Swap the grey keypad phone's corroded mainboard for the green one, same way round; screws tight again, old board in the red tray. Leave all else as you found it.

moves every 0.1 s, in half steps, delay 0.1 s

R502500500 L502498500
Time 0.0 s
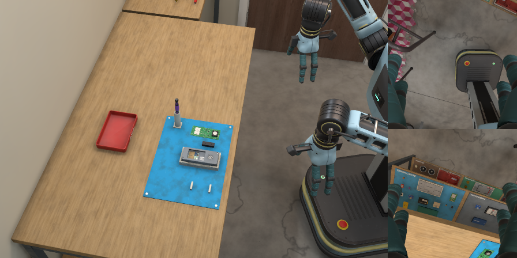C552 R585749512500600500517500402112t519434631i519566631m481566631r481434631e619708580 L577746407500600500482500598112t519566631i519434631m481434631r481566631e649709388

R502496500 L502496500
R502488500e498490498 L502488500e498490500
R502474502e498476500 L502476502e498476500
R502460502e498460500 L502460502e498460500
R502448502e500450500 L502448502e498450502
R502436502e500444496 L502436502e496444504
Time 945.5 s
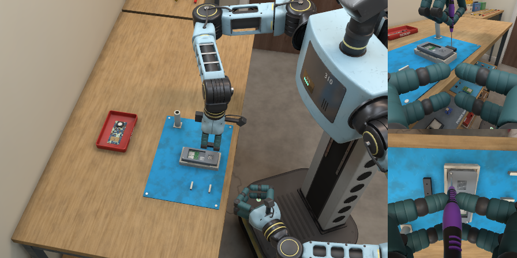C552 R511763443497600499486499401003t518490607i519509608m481505609r481496609e508712520 L535766404458512590590500543003t519510609i519490609m481490609r481510609e632739348

R504510504i509485486
R502508504i509485486
R502508502500498500500i509485486
R500506502i509485486
R502506502i509485486
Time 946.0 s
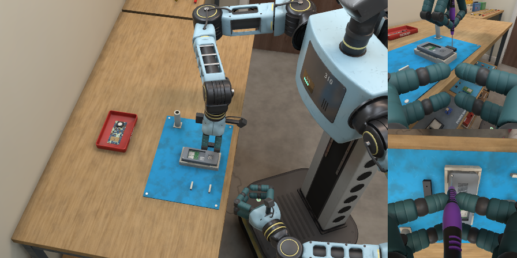C552 R511765443497600499486499401003t518490607i519509608m481505609r481496609e508713520 L535766404458512590590500543003t519510609i519490609m481490609r481510609e632739348

Ri509485486
Ri509485486
R500502502i509485486
Ri509485486
Ri509485486
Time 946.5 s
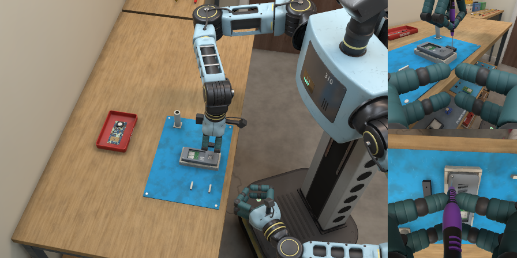C552 R511766443497600499486499401003t518490607i519509607m481505609r481496609e508713520 L535766404458512590590500543003t519510609i519490609m481490609r481510609e632739348

Ri509485486
Ri509485486
Ri509485486
Ri509485486
Ri509485486
Ri509485486
Ri509485486
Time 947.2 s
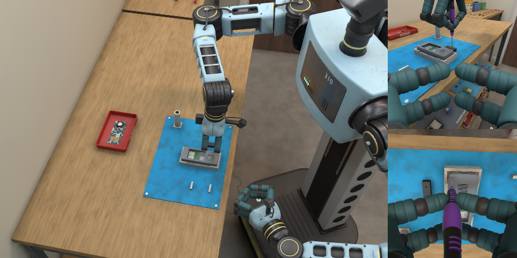C552 R511766443498600499486499401003t518490607i519509607m481505609r481496609e508713520 L535766404458512590590500543003t519510609i519490609m481490609r481510609e632739348

Ri509485486
Ri509485486
Ri509485486
Ri509485486
Ri509485486
Ri509485486
Ri509485486
R503502506500518500500i509485486
R505502512500564500500i509485486
R510504519500610500500i509485486
R514504521500640502500i509485486
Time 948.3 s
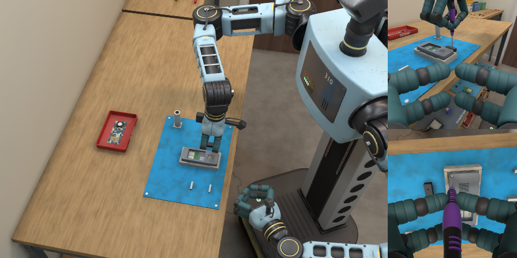C552 R512766444498600500461499408003t518490607i519509607m481505609r481496609e508714521 L535766404458512590590500543003t519510609i519490609m481490609r481510609e632739348

R516502521502654502500i509485486
R520502518502658500500i509485486
R523504514502660500500i509485486
R525504508500660500500i509485486
R526504504500658500500i509485486
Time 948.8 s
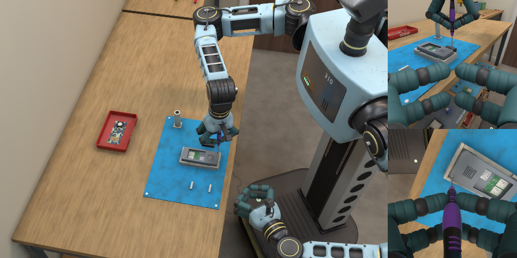C552 R516766447499600502401499490003t518490607i519509607m481505609r481496609e509716522 L535766404458512590590500543003t519510609i519490609m481490609r481510609e632739348

R524504498500658500500i509485486
R523504492502658500500i509485486
R521502488502660500500i509485486
R517504482502660500500i509485486
R512504481502660500500i509485486
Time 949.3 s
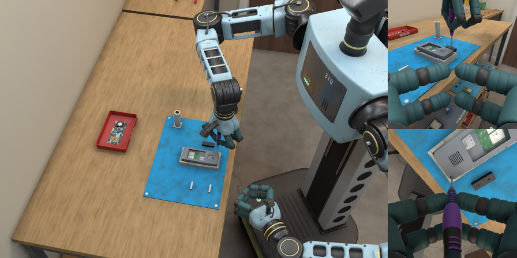C552 R520766445502600502446499584003t518490607i519509607m481505609r481496609e509719520 L535766404458512590590500543003t519510609i519490609m481490609r481510609e631739348

R508504479500658500500i509485486
R502504478500658500500i509485486
R496504478500660500500i509485486
R492504481500660500500i509485486
R486504483500660500500i509485486
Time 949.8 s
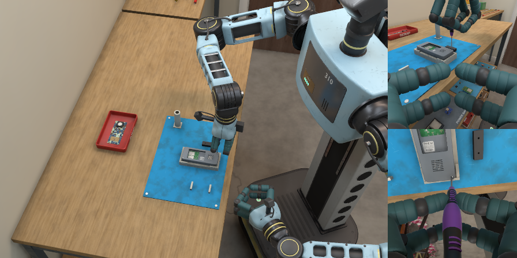C552 R520766440502600499550499587003t518490607i519509607m481505609r481496609e510722516 L535766404458512590590500543003t519510609i519490609m481490609r481510609e631739348

R483504487500658500500i509485486
R479504490500658500500i509485486
R478504496500658500500i509485486
R478504500498660500500i509485486e502506502
R476504506498660500500i509485486e499498508
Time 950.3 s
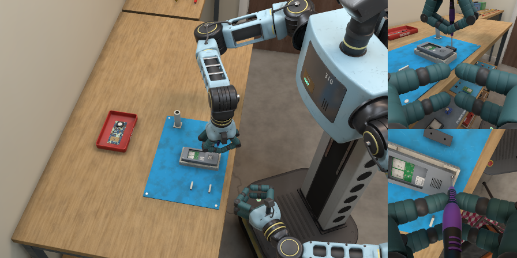C552 R516766438501600498600499496003t518490607i519509607m481505609r481496609e511725514 L535766404458512590590500543003t519510609i519490609m481490609r481510609e631739348

R477504512498660500500i509485486
R479504516500660500500i509485486
R485504517500642500500i509485486
R491504513500596500500i509485486
Ri509485486
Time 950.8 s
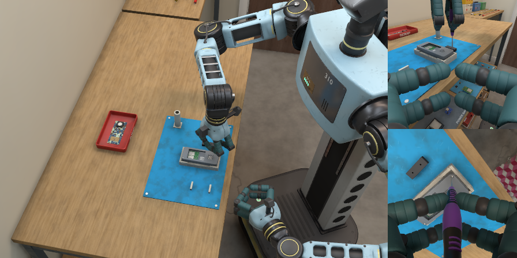C552 R512766440498600498550499414003t518490607i519509607m481505609r481496609e511725516 L535766404458512590590500543003t519510609i519490609m481490609r481510609e632739348

R499504506i509485486
Ri509485486
Ri509485486
Ri509485486
Ri509485486
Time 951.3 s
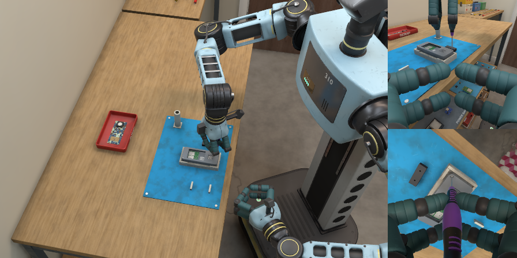C552 R512766440499600498544499410003t518490607i519509607m481505609r481496609e511726517 L535766404458512590590500543003t519510609i519490609m481490609r481510609e632739348

Ri509485486
Ri509485486
Ri509485486
Ri509485486
R500498502i509485486
R502490502i509485486
R502488500500490502500i509485486
R504490500500476502500i509485486
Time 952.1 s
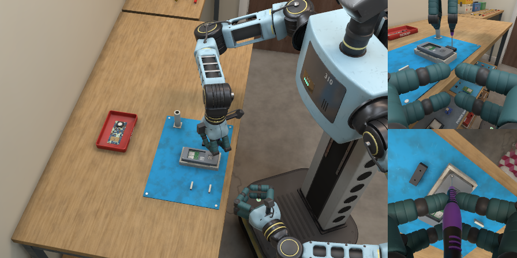C552 R512765440498600498544499410003t518490607i519509607m481505609r481496609e511725516 L534766404458512590590500543003t519510609i519490609m481490609r481510609e632739348

R508494495500438500500i509485486
R513496491500398500500i509485486
R517496488498368500500i509485486
R521496490498352500500i509485486
R524496494500348498500i509485486
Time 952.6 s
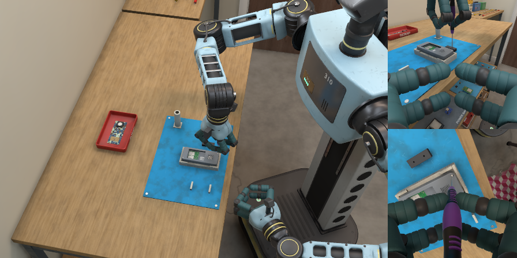C552 R514764438500600497590499457003t518490607i519509607m481505609r481496609e510723515 L535766404458512590590500543003t519510609i519490609m481490609r481510609e632739348

R524496500500346500500i509485486
R525496506500346500500i509485486
R523496510498346500500i509485486
R521496514500346498500i509485486
R520496518500346498500i509485486
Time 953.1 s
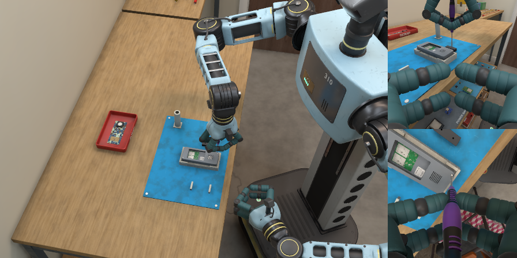C552 R519763439502600498581499558003t518490607i519509607m481505609r481496609e509720515 L535766404458512590590500543003t519510609i519490609m481490609r481510609e632739348

R514496523500346500500i509485486
R510496525500346500500i509485486
R504498526500346500500i509485486
R500500526500346500500i509485486
R494500525500346498500i509485486
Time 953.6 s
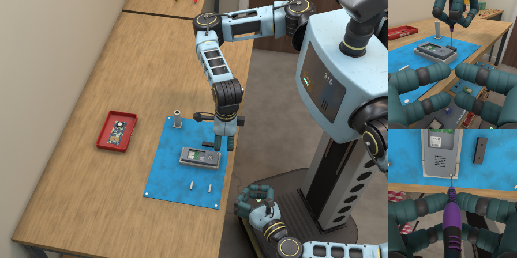C552 R520763443502600502488499599003t518490607i519509607m481505609r481496609e509717518 L535766404458512590590500543003t519510609i519490609m481490609r481510609e632739348

R490500525500346498500i509485486
R486500521500346498500i509485486
R483498518500346500500i509485486
R479498514498346500500i509485486
R477498508498346500500i509485486
